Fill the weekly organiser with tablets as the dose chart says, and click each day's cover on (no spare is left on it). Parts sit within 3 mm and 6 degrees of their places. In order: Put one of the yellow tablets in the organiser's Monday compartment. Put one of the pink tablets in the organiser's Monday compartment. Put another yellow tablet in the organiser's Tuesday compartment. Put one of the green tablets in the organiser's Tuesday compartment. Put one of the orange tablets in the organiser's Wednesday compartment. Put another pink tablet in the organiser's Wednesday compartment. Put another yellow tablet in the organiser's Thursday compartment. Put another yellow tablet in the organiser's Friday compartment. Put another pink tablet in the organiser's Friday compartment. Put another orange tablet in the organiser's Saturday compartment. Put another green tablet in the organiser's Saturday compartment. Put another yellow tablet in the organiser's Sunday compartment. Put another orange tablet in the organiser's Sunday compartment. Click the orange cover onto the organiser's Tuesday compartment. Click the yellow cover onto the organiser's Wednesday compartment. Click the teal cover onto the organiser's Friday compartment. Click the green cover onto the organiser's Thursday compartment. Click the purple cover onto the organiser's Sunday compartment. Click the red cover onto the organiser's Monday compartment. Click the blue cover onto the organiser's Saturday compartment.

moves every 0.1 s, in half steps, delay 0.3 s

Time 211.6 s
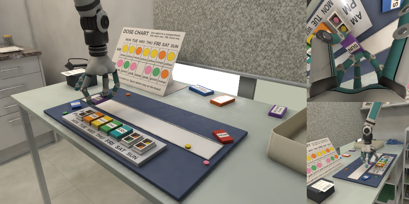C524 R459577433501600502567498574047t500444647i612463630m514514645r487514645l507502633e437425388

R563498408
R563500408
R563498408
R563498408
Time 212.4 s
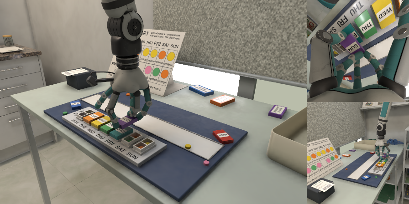C524 R487577393501600502567498574047t500444647i612463630m514514645r487514645l507502633e458420367

R520518469
R508514488
hold
hold
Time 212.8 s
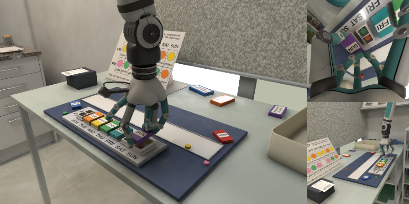C524 R496580381501600502567498574047t500444647i612463630m514514645r487514645l507502633e465422360

hold
hold
R503502501497502503500
R506506504497502508500
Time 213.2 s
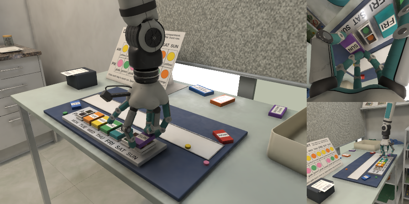C524 R497580380501600501567498574047t500444647i612463630m514514645r487514645l507502633e466422360

R506506504
R502506499
R499508498
R499510498
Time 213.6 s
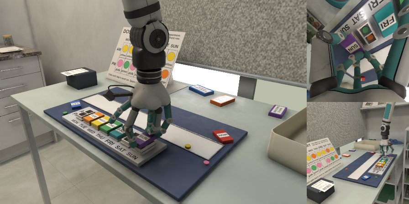C524 R498582381498600500568502574047t500444647i612463630m514514645r487514645l507502633e467424361

R499510498
R499510498
R499512498
R499514496
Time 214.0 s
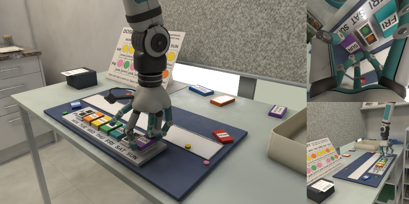C524 R498584381498600500568502574047t500444647i612463630m514514645r487514645l507502633e468426362

R497516497t500507500m499506502r500506503
R497520497t500512500m498511504r499510505
R499518496t500517499m498515504r499513504l497500503
R500510500t500519498m500512503r497512504l493498507
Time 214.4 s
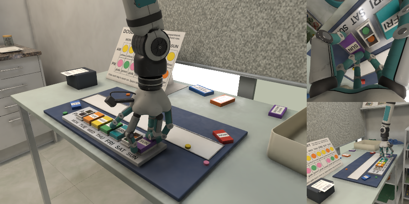C524 R498586381498600500568502574047t500444647i612463630m513514645r488514645l508502631e469428362

R501500502t500520497m501510503r496511504l491495509
R504492505t500519496m504506502r496508503l490492510
R507492506
R506494504t500495499m501489497r501487496l499498503
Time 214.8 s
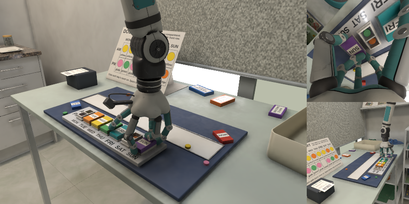C524 R496586380498600500568502574052t500450647i612463630m511525648r487522648l508505631e469428362

Rt500487498m499490497r503483494
Rt500483498m498489497r504484494l500501502
Rt500489498m497489496r504484493l499503501
Rt500502501m496488496r505485493l498504501
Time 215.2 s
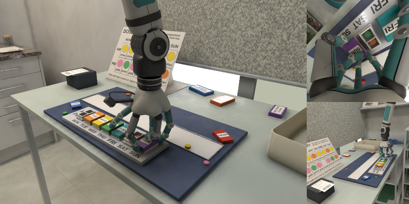C524 R498585382498600500568501574053t500449646i612463630m515522648r485522648l507500634e468427362

Rt500508502m495489495r505485493l497504500
hold
hold
Rt500511500m501507501r500508502l501497500
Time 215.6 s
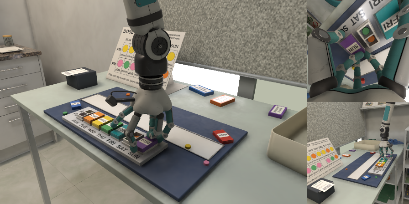C524 R498585382498600500568501574048t500443646i612463630m513514646r487514645l507504634e468427362

Rt500496500m503507499r498507499
Rt500487500r497507499
Rt500476498m506505499r494504499
Rt500489499m503503501r496503501
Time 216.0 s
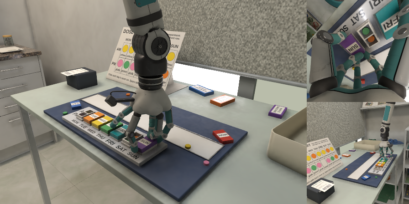C524 R497585381498600500568502574051t500445647i612463630m513519646r486519646l506503634e468427362

Rt500501499m501501501r499500501
Rt500508500m499499501r502499501
hold
Rm499499501
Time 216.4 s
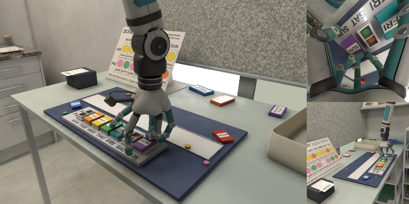C524 R497585381498600500568502574070t500429646i612463630m517523646r482523646l506502634e468427362

hold
hold
R501480497m499500500
R508462499500504500500
R533462502500524500500
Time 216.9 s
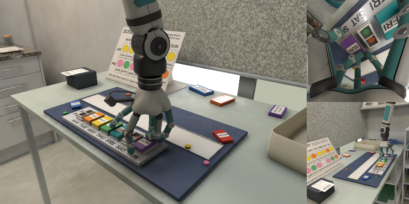C524 R497585381498600500568502574064t500434646i612463630m516521647r484521646l506502634e468427362

R556474507500546500500
R565486508500562500500
R560494507499570498500
R555498505499574498500
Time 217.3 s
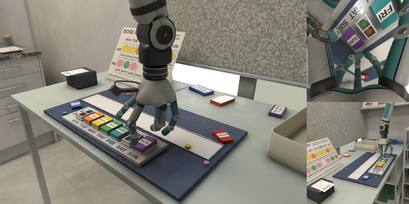C524 R504578382498600500580501560064t500434646i612463630m516522647r484521646l506502634e467424359

R555498505501576497500
R555500505499574498500
R556498507499574498500
R554498507499576498500
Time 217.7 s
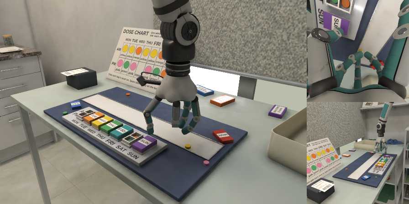C524 R517578384499600501600501508064t500434646i612463630m516522647r484521646l506502634e471428358

R554498507499576498500
R553500505499574498500
R556498507499574498500
R556498507499576498500
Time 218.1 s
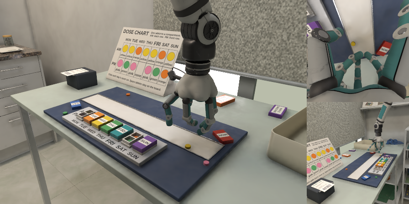C524 R530578386500600500588500452064t500434646i612463630m516522647r484521646l506502634e475434358

R556500507499574498500
R560506507499564498500
R560514507499550498500
R543524505500528500500
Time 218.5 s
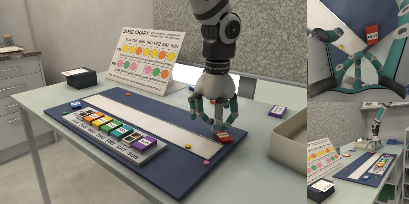C524 R543578388500600499548499412064t500434646i612463630m516522647r484521646l506502634e479441358

R520526501500510500500
R504516499
hold
hold
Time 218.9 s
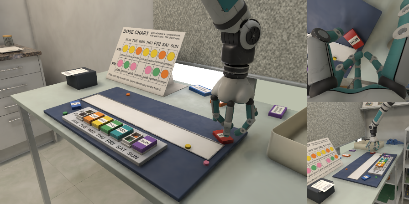C524 R552583389499600498525498403064t500434646i612463630m516522647r484521646l506502634e484452358

hold
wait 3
R497498499
hold
hold
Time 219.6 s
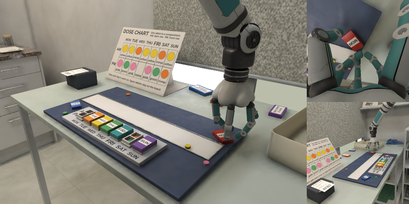C524 R552584389500600498525498403064t500434646i612463630m516522647r484521646l506502634e484452358

R497510499
R496522500
R496524500
R499518503
R494510513
R491502527
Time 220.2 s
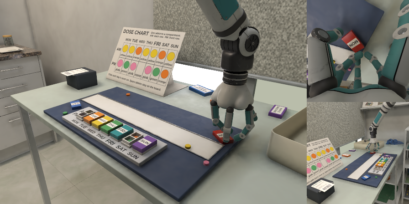C524 R552587389500600498525498403064t500434646i612463630m516522647r484521646l506502634e484455359

R489498534
R489498532
R492500518
R497496503
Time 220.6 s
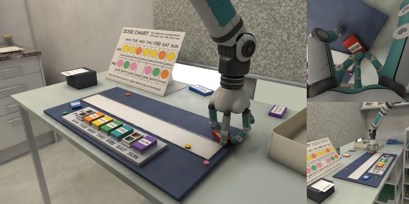C524 R551589393500600498525498403064t500434646i612463630m516522647r484521646l506502634e483457362

R502484493
R502474489
R499480492
hold
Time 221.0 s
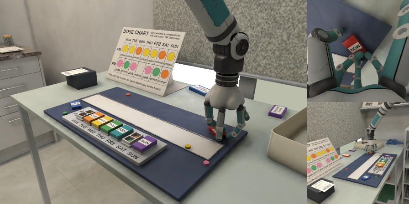C524 R550589397500600498525498403064t500434646i612463630m516522647r484521646l506502634e483456363

hold
hold
R499498498
hold
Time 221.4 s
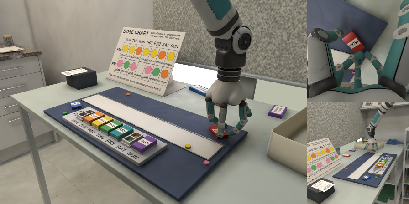C524 R550586396500600498525498403064t500434646i612463630m516522647r484521646l506502634e483455362

hold
R499504498
R499512498500502500500
R499518498
R500516500
R499510498
